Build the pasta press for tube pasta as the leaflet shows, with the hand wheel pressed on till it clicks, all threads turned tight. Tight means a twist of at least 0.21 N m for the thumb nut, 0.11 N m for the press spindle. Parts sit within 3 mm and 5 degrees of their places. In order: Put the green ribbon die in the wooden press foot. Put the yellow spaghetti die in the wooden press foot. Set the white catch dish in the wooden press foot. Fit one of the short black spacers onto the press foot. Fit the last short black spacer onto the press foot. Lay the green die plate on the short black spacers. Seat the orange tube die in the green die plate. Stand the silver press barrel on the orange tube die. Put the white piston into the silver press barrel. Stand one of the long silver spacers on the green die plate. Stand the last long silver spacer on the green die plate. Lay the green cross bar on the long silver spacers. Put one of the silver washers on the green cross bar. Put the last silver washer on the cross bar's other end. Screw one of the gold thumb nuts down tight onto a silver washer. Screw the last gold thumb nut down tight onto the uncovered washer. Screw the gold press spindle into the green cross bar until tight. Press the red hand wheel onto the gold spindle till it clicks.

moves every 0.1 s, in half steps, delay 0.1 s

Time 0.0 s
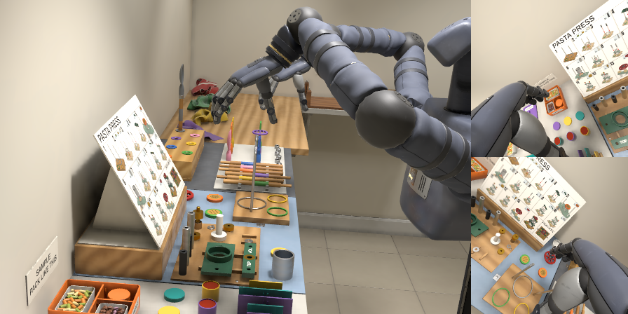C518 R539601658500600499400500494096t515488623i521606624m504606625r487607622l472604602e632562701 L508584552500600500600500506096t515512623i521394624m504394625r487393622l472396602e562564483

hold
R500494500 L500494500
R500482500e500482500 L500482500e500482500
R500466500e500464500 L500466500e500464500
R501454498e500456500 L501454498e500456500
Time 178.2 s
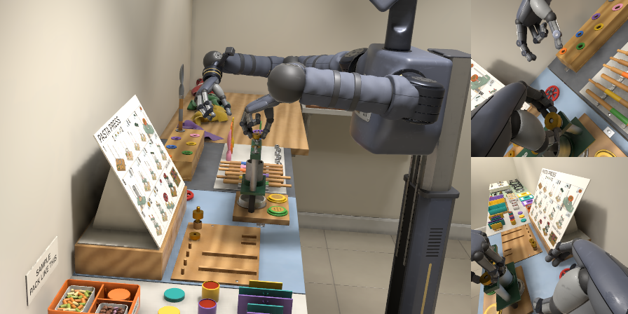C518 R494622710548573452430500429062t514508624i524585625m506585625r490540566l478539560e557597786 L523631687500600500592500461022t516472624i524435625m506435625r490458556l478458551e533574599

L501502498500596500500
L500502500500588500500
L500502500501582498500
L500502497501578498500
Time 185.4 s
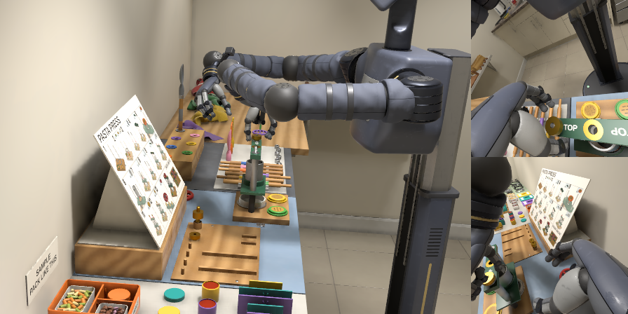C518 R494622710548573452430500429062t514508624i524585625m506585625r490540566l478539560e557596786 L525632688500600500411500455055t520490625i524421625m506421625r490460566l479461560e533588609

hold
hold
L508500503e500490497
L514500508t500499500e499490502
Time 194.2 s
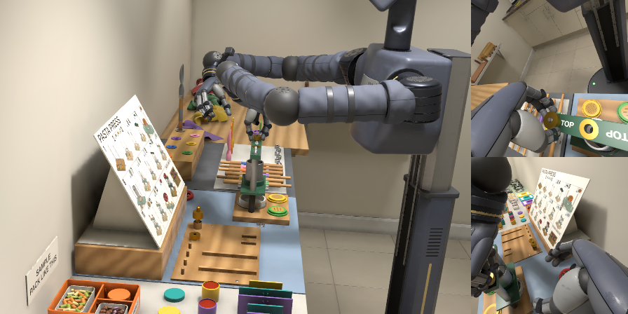C518 R493622710548573452430500429062t514508624i524585625m506585625r490540566l478539560e557597786 L522633686501600500416500445021t515470624i524435625m505435625r490457556l478459551e533590605

L501500498500552500500
L503498500499556502500e503484558
L503498500499556502500
L502500497500548500500
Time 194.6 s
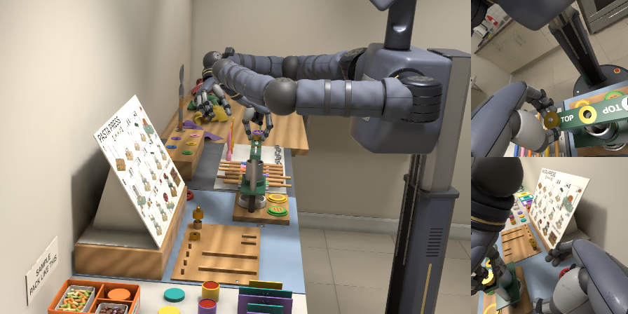C518 R493622710548573452430500429062t514508624i524585625m506585625r490540566l478539560e557596786 L522633687501600500402501481021t516470624i524435625m505435625r490457556l478459551e533586616

L502498497500528500500
L502498497499510502500
hold
hold
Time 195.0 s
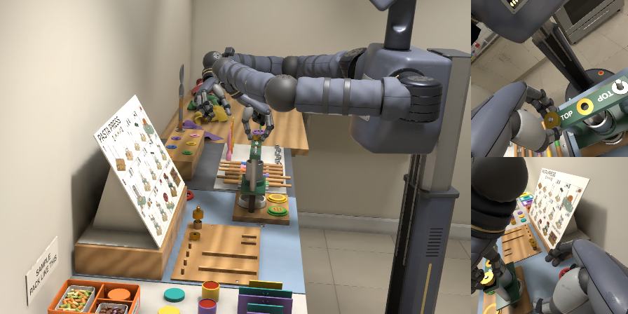C518 R493622710548573452430500429062t514508624i524585625m506585625r490540566l478539560e557597786 L522633687501600500400501499021t517471624i524434625m505436624r490457556l478459551e534585622

Lt500475491i498513496m500511496
Lt500491498i499504499m500504499
Lt500501500i500499500m500499500
Lt500502500i500498500m500498500
Lt500502500i500497500m500497500
Lt500503500i500496500m500496500
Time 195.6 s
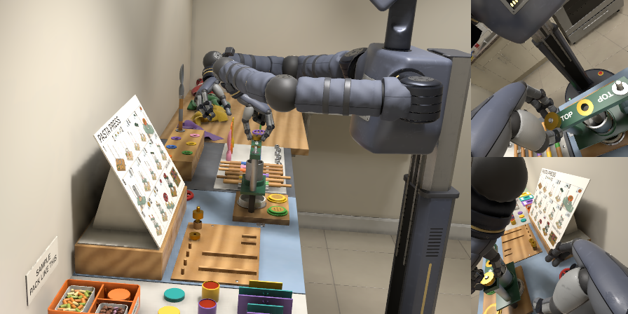C518 R494622710548573452430500429062t514508624i524585625m506585625r490540566l478539560e557597786 L523632687501600500400501499025t517474625i524433625m505434625r490457556l478459551e534585622

Lt499507500i500495500m501493500r500502504l500500503
Lt499506500m501495500r500501503l500501503
Lt499503500m501497500r500502506l501502506
Lt499500500i500499500r500501504l500501504
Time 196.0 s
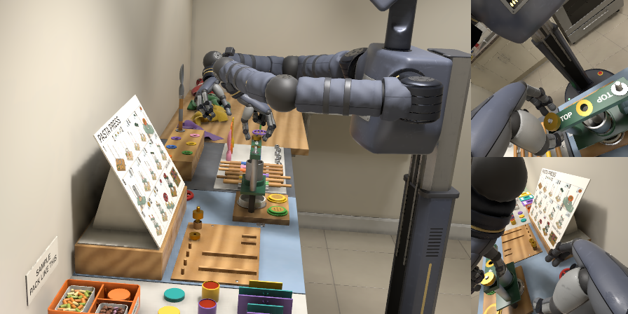C518 R494622710548573452430500429062t514508624i524585625m506585625r490540566l478539560e557597786 L523632686501600500400501499037t516480625i524428625m505428625r490458559l478459553e534585622

Lr500500504l500500503
L500500500500496500500r500500502l500500502
L500500500500486500500r500500502
L501500498500460500500r500500502l501500501e493500460
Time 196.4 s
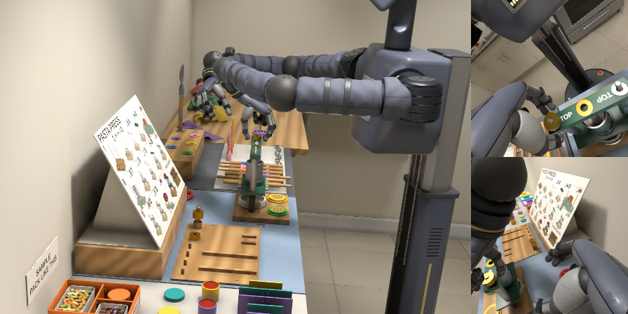C518 R494622710548573452430500429062t514508624i524585625m506585625r490540566l478539560e557597786 L523632687501600500400501498038t516480625i524427625m506427625r490459563l478460558e534585622

L500500497502436501500r500500502l501500501
L499500494502418501500r500501501
L501500496500408500500r500501501e500504402
L501500498501404498500
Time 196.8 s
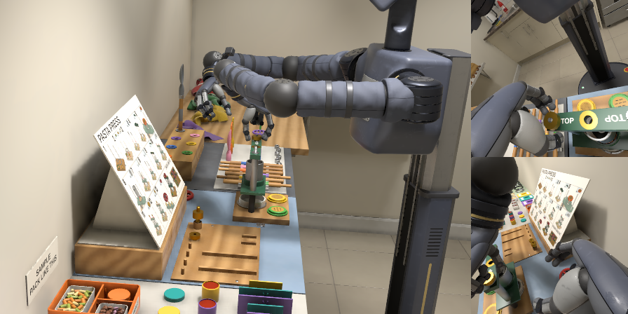C518 R493622710548573452430500429062t514508624i524585625m506585625r490540566l478539560e557597786 L523633686500600500410500456038t516480625i524427625m506427625r490459566l479461559e533586609

L502500501502404501500e508478410
L503500500502406501500
L501498498502410501500
L501498498503418500500
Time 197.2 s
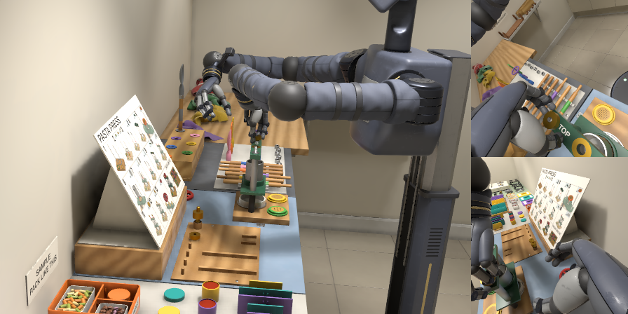C518 R494622710548573452430500429062t514508624i524585625m506585625r490540566l478539560e557597786 L523633686500600500463500407038t515480625i524427625m506427625r490460566l479461559e534582590

L503498500501426498500e511428479
L502498501501450498500
hold
L500502500500496500500
